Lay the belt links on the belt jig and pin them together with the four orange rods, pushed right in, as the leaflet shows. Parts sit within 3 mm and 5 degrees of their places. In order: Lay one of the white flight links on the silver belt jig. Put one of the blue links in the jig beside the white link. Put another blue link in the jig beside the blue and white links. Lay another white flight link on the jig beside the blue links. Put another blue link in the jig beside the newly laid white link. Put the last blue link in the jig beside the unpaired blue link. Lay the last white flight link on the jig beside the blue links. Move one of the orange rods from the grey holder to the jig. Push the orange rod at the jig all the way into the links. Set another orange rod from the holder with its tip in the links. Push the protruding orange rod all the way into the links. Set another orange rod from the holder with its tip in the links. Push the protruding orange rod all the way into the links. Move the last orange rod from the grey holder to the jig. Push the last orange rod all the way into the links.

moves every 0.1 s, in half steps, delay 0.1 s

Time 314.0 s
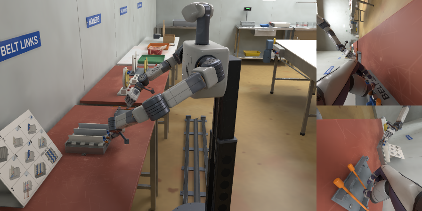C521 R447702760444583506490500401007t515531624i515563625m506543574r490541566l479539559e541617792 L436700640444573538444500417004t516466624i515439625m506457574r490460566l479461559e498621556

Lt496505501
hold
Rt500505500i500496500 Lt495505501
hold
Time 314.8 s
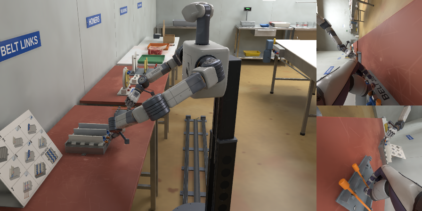C521 R447704760444583506490500401000t515537624i516557625m506543574r490541566l479539559e541618792 L436700640444573538444500417004t515467624i515439625m506457574r490460566l479461559e498621556

Rt500504500i500495500 Lt495506501
Rt500501499i500498499
Rt500504498i501496498m500500498r500500498l500500499
Rm500500497r500500497l500500497
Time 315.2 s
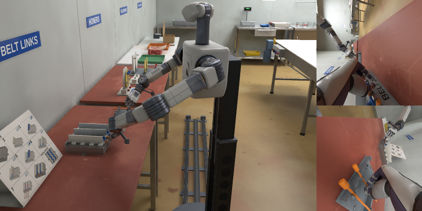C521 R447703760444583506490500401000t515538624i516555625m506543574r490541566l479539559e541618792 L436700640444573538444500417005t515467624i515439625m506457574r490460566l479461559e498621556

R498500499t501506499i501495499m500500497 L496500498
R498486499t500506499m500500497r499500497e497482505 L516500499
R500470500m500500497l500500498 L540500500
R504456493i500494498 L566500501t498502500
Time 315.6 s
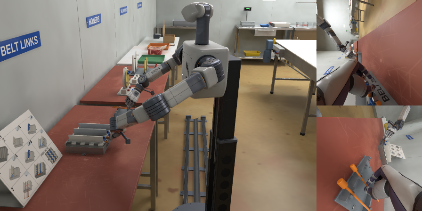C521 R447701760444583506489500401000t515539624i516555626m506544570r490541562l479540556e541615793 L440700640443573538444500417009t511472625i515439625m506457574r490460566l479461559e500620553

R508450484e515480505 L581500502t502497499
R516464463e521494502 L593498506t504496499
R523486444e519508498 L598498508t504496499
R527498422e511512496 L602500510
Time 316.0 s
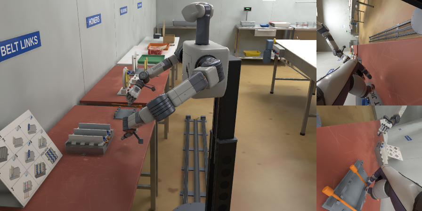C521 R450693752444583506490500401000t515539625i516555626m507544569r490540561l478540555e545613794 L459700641443573538444500417006t514469624i515439625m506457574r490460566l479461559e505617546

R530502408499500497500e498504499 L600500509
R532500400e482498500 L600500509
R531500401e473500500 L596500509
R532500400e495540488 L587500509
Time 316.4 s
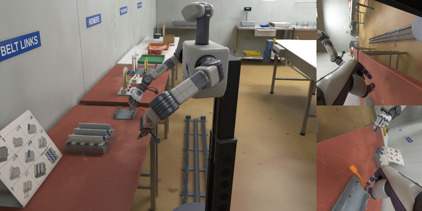C521 R456694732445583506490500401000t515539625i516555626m507544569r490540561l478540555e542613794 L481700642443573538444500417005t515468624i515439625m506457574r490460566l479461559e507613542

R528500398e523590471 L576500508
R524498398e531616455 L555500507
R523498400499500497500e521614444 L534500503
R518500400 L515500501
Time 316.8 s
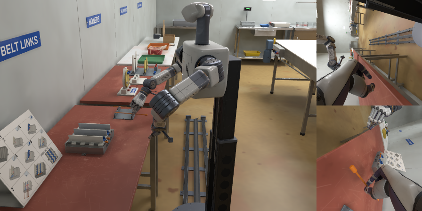C521 R462693710446584506489500401000t515539625i516555626m507544569r490540561l478540555e547635785 L493700643443573538444500417005t515468624i515439625m506457574r490460566l479461559e507612542

R515500398 L504500500
R512500399
R513500397
R511500401501500498500e491584409
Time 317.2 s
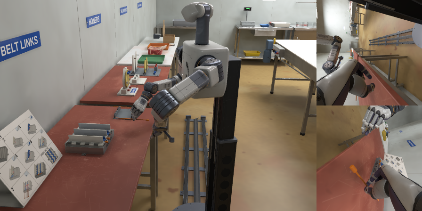C521 R464693688446584506489500401000t515539625i516555626m507544569r490540561l478540555e546655769 L494700643443573538444500417005t515468624i515439625m506457574r490460566l479461559e507612542

R509500400
R505500400
R502500401498500499500
R500500400t502505498r500501499
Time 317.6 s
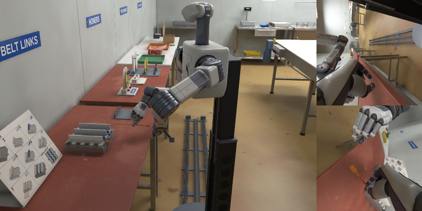C521 R465693667447585506489500401000t515539625i516555626m507544569r490540561l478540555e542670748 L494700643443573538444500417005t515468624i515439625m506457574r490460566l479461559e507612542

R498500401499500497500e481538399
R496500413
R496500427
R498510450
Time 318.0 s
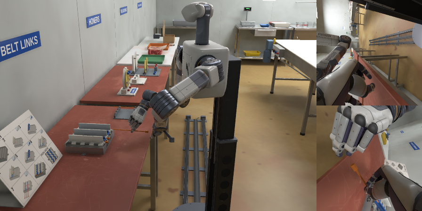C521 R464694650448585506489500401000t516539624i516555626m507544569r490541561l478540555e538675733 L494700643443573538444500417005t515468624i515439625m506457574r490460566l479461559e507612542

R498522472
R498530490
R501528498
R502518501
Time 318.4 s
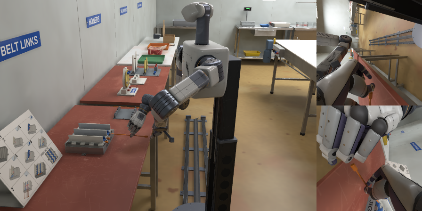C521 R463698644448585506489500401000t516539624i516555626m507544569r490541561l478540555e537676727 L494700643443573538444500417005t515468624i515439625m506457574r490460566l479461559e507612542

hold
hold
R491500500499500497500
R483498503499498497500
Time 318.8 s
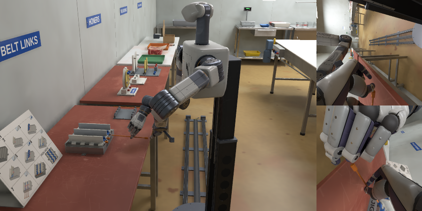C521 R463700644448586506489500401000t516539624i516555626m507544569r490541561l478540555e537676727 L494700643443573538444500417005t515468624i515439625m506457574r490460566l479461559e507612542

R480498504499496497500
R483498503
R486500502501498498500
R488500501
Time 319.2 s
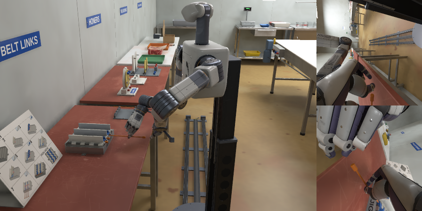C521 R460699645450586504491500400000t516539624i516555626m507544569r490541561l478540555e534676728 L494700643444573538444500417005t515468624i515439625m506457574r490460566l479461559e507612542

Rt500505499
hold
hold
L490500502
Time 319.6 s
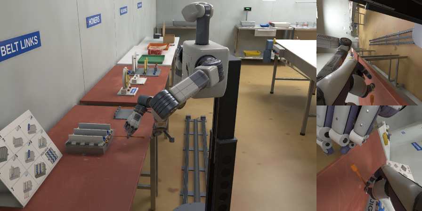C521 R459699645450586504492500400000t515539625i516555626m507544569r490541561l478540555e532676728 L494700643443573538444500417005t515468624i515439625m506457574r490460566l479461559e507612542

L479502503
L471502504
L470502503
R497500501 L471500504
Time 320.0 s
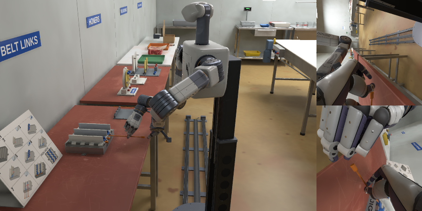C521 R459699645450586504492500400000t515539625i516555626m507544569r490541561l478540555e532676728 L489700644444573538444500417005t515468624i515439625m506457574r490460566l479461559e506612542

L477500502
R490500502 L481500502
R484500501 L481500502t500500501
R479500501 L479500503
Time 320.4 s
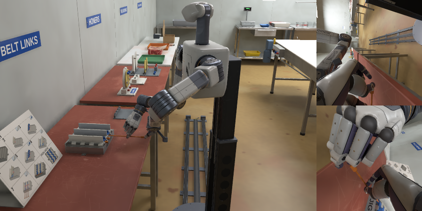C521 R457699645450586504492500400000t515539625i516555626m507544569r490541561l478540555e532676728 L485700645444573538444500417003t516466623i515439625m506457574r490460566l479461559e506613543

R478500500t500504499i501496499 L477500502t498502501
R475500501t499502500i500499500 L472502502t497503501
R470498501t500499500i500502500 L468500502
R465492503t499497500i499504500 L463500502t496504501
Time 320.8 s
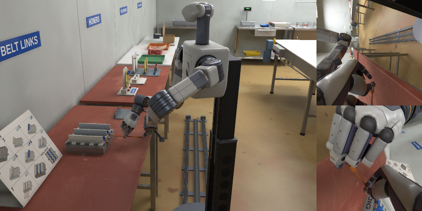C521 R453699645450586504492500400000t516537625i516554626m507544569r490541561l478540555e528675728 L480700645444573539444500417002t517464624i515439625m506457574r490460566l479461559e505613544

R464484505t500496499i499506500e475498492 L461500503t495506501
R463476520t499493499i499507500m500500502r500500502l500500502 L452502503
R465472539t500495499m500499503l500500503 L445502504t494509501
R473478565t500497500m500499503r500500503l500500504 L430500506t493510501
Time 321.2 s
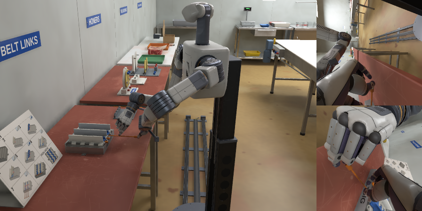C521 R446695648450586504492500400005t515532624i516560625m507544570r490541562l478540556e523674727 L473700646444573539444501417000t518462623i515439625m506457574r490460566l479461559e504614546

R484488586499500502500m500500502l501499502 L420500508t493511502
R493498604m500500502r500500502l501500501 L416498508t492512502
R499502611l501500501e534470590 L413498509t490513503
R499504615500502500500m500501502r500500502e538464590 L413500509t489514502
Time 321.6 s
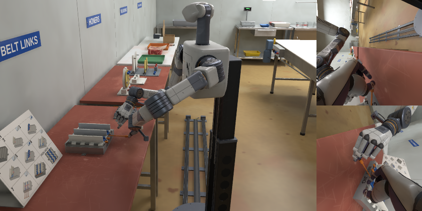C521 R444692667449586504492500400007t515530625i515562625m507543573r490541564l479539559e523670742 L459700647444573539444501417000t519463623i515439625m506457574r490460566l479461559e501616550

R499506615501502503500r500499501e539456593 L416500508t489514502
R500506614r500499501e537448592 L420500505
R502506614e538442586 L427500504
R502504614e538436581 L443500503t492511501
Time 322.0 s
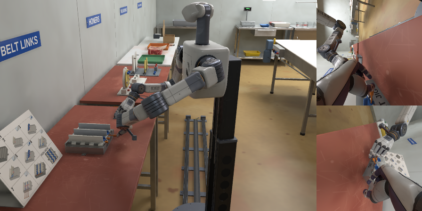C521 R444693692448585505491500400008t515530625i515563625m507544574r490540566l479539559e532661761 L444700649444573539444501417005t514468624i515439625m506457574r490460566l479461559e497619557

R502506614501500503500 L461500503
R502506614 L478500500t493509501
R502504614e533430559 Lt494508501
R500504614e534440544 Lt494508501
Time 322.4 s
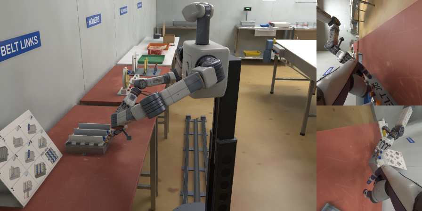C521 R446694720446584505491500400008t515530625i515563625m507544574r490540566l479539559e541642781 L438700650444573539444501417007t514469625i515439625m506457574r490460566l479461559e495621561

R500506614499502502500e537454529
R502506614e538468519 Lt494508501
R502506613502500501500e534486508 L489500499t494508501
R502506614502500501500e529496501 Lt494507501
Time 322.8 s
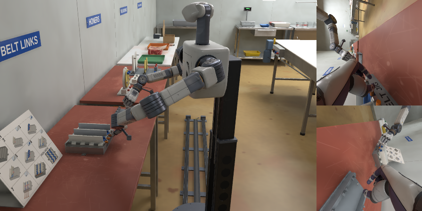C521 R447694741445584505490499400008t515530625i515563625m507544574r490540566l479539559e547635785 L438700650444573538444501417006t514468625i515439625m506457574r490460566l479461559e495620561

R501506612e521502497
R501506603502500501500e513502497
R500506587501500503500e505502498 Lt494508501
R500506563
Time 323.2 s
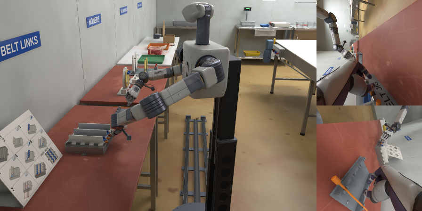C521 R448695764444583505490500400008t515530625i515563625m507544574r490540566l479539559e552635784 L438700649444573538444501417005t515467625i515439625m506457574r490460566l479461559e495621561

R499504538
R497500516
Lt495508500
hold
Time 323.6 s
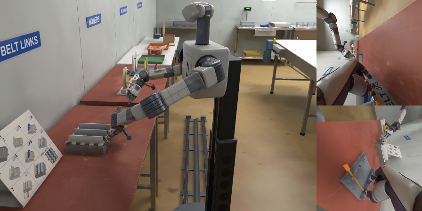C521 R448695771444583505490500400008t515530625i515563625m507544574r490540566l479539559e552636784 L438700649444573538444501417005t515467625i515439625m506457574r490460566l479461559e495620561

hold
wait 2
R497504501
Lt494507502
hold
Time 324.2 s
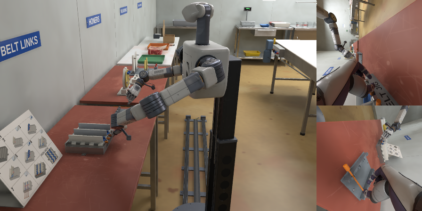C521 R448696771444583505490500400008t515530625i515563625m507544574r490540566l479539559e552636784 L438700650444573538444500417005t515468624i515439625m506457574r490460566l479461559e495621561

hold
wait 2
R497518501
R498534499
R498538499
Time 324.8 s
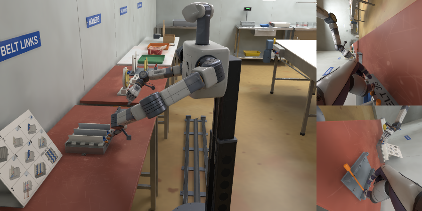C521 R448698771444583505490500400008t515530625i515563625m507544574r490540566l479539559e551637783 L438700649444573538444500417005t515467625i515439625m506457574r490460566l479461559e495620561

R498536499
R497522501
R497510501 Lt494507500
hold
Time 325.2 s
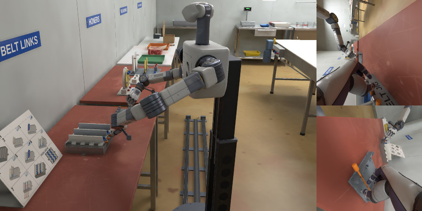C521 R448704771444583505490500400008t515530625i515563625m507544574r490540566l479539559e551640781 L438700650444573538444500417005t515467625i515439625m506457574r490460566l479461559e495620561

Rt500506500i501495500
hold
Ri501495500
Rt499505500i500495500
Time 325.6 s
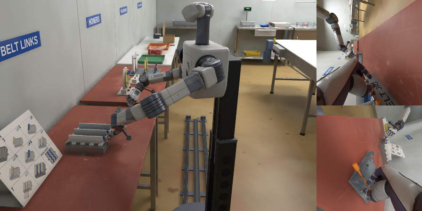C521 R448704771444583505490500400001t515535625i516558626m507544574r490540566l479539559e551640781 L438700649444573538444500417005t515467624i515439625m506457574r490460566l479461559e495621561

Rt500505500i500495500
Rt500505500i500495500
Rt500502499
Rt501505498i501495498m500500498r500500499l500500499
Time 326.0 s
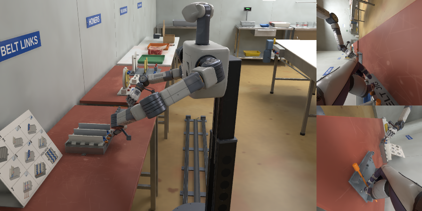C521 R448704771444583505490500400000t515539625i516555626m507544574r490540566l479539559e551640781 L438700650444573538444500417005t515467624i515439625m506457574r490460566l479461559e495621561

R500498500m500500497r500500497l500500497 L496500500
R500484500t501508498i501493498m500500497 L515500501
R498468499m500500497r500500497 L542500501t495506501
R502454492m500500497r500501498l500501498 L566500501t498502501
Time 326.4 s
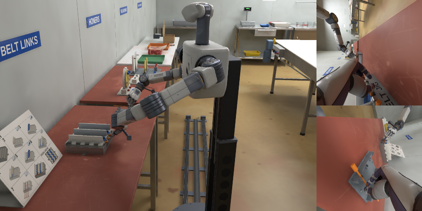C521 R448701771444583505490500400000t515540624i516554626m507544571r490540563l479539557e552638782 L440700650443573538444500417010t511472625i515439625m506457574r490460566l479461559e496620559

R509452482e515472514 L583500503t504496500
R517468461 L595500507t505494499
R523488440 L598500508
R528498420501502498500 L602500510
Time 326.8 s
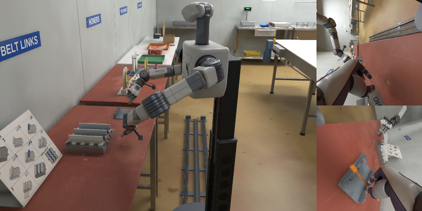C521 R450694765444583506490500400000t515539625i516554626m507544569r490541561l478540555e556635784 L458700650443573538444500417007t514469625i515439625m506457574r490460566l479461559e499616552

R533500407e524490501 L602500510t501499500
R533500396498500499500e516490503 L602500510
R532500393e508494502 L602500510
R528500398e498502499 L587500509
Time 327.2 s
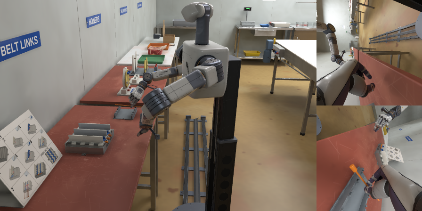C521 R456694747445583506489500401000t515539625i516554626m507544569r490541561l478540555e559633784 L478700652443573538444500417005t515467624i515439625m506457574r490460566l479461559e499613551

R526500397499500497500e492514494 L572500509
R524500398e490530484 L548500506
R521500399e494548471 L528500503
R519500398e494564457 L515502501
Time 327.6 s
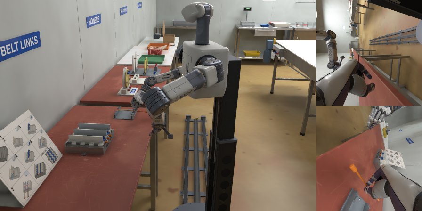C521 R462694722446584506489500401000t515539625i516554626m507544569r490541561l478540555e558639781 L494699653443573538444500417005t515467624i515439625m506457574r490460566l479461559e498612552

R516500399e493572447
R515500398e491576437
R512500399499500497500e488576429
R509500400e483572420
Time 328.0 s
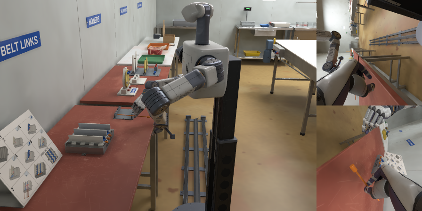C521 R465694700446584506489500401000t515539625i516554626m507544569r490541561l478540555e556655768 L495700653443573538444500417005t515467624i515439625m506457574r490460566l479461559e498612552

R507500399e482568415
R505500400e481562412
R501500398e478556409
R499500399499500497500e475548405
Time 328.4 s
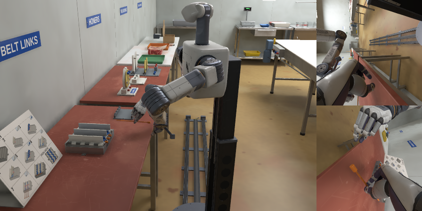C521 R466694679447584506489500401000t515539625i516554626m507544569r490541561l478540555e551669749 L495700653443573538444500417005t515467624i515439625m506457574r490460566l479461559e498612552

R499500403
R498500414
R496502431
R497512456
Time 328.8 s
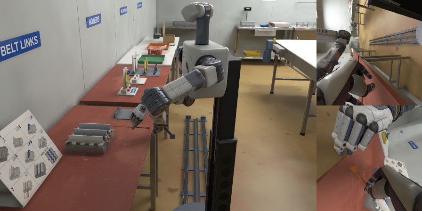C521 R465694659448585506489500401000t515539625i516554626m507544569r490541561l478540555e546675732 L495700653443573538444500417005t515467624i515439625m506457574r490460566l479461559e498612552

R497524474
R499530488
R499526497500500500500
R502516501t500506499m500500499r500500499
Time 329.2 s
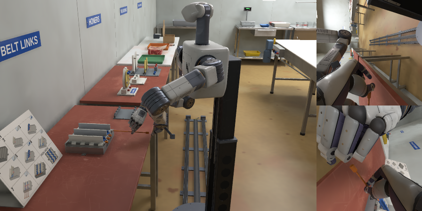C521 R464699654448585506489500401000t515539625i516554626m507544569r490541561l478540555e547676729 L495700653443573538444500417005t515467624i515439625m506457574r490460566l479461559e498612552

hold
hold
R499500502
hold
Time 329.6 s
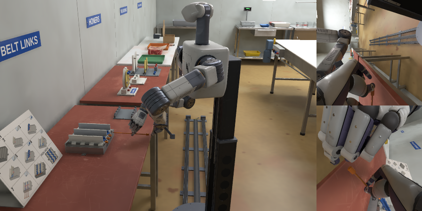C521 R464700654448585506489500401000t514539625i516554626m507544568r490541561l478540555e547676730 L495700653443573538444500417005t515467624i515439625m506457574r490460566l479461559e498613552

R497500501501502498500
R496500500499504497500
R494498499498508495500
R494498499499510493500e492502489
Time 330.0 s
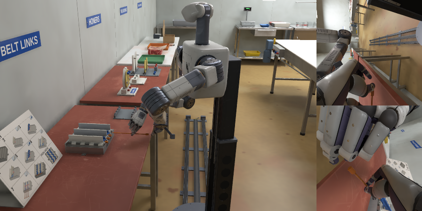C521 R464700654449586507487500401000t514539625i516554626m507544568r490541561l478540555e547676728 L495700653443573538444500417005t515467624i515439625m506457574r490460566l479461559e498613552

R494498499500508496500e485500499
R493500501500506496500
R488500501e483500503
R484498501
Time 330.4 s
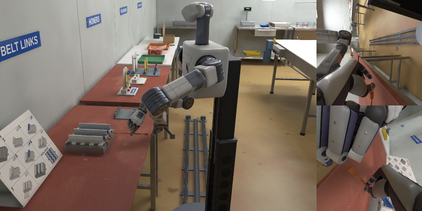C521 R462700654453588509481500402000t514539625i516554626m507544568r490541561l478540555e543676728 L495700653443573538444500417005t515467624i515439625m506457574r490460566l479461559e498612552

R484498501
R488500501
R493502501
R497500501t502507498
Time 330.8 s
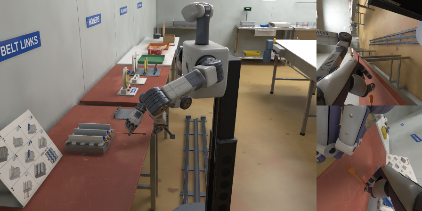C521 R460700655454588509481500402000t515539625i516554626m507544568r490541561l478540555e541676728 L495700653443573538444500417005t515467624i515439625m506457574r490460566l479461559e498612552

hold
hold
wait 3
R502498501
hold
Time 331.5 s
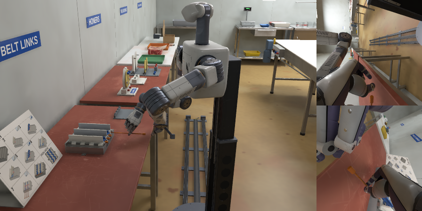C521 R459700655453588509481500402000t515539625i516554626m507544568r490541561l478540555e541676728 L495700653443573538444500417005t515467624i515439625m506457574r490460566l479461559e498613552

R500500500
hold
hold
L490498502
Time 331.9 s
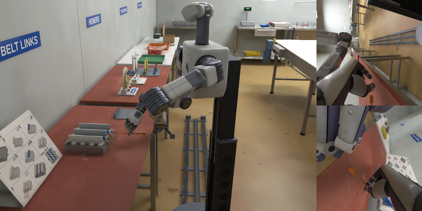C521 R459700655453588509481500402000t515539625i516554626m507544568r490541561l478540555e541676728 L495700653443573538444500417005t515467624i515439625m506457574r490460566l479461559e498613552

L478498505
L471498506
L469500505
L471500504
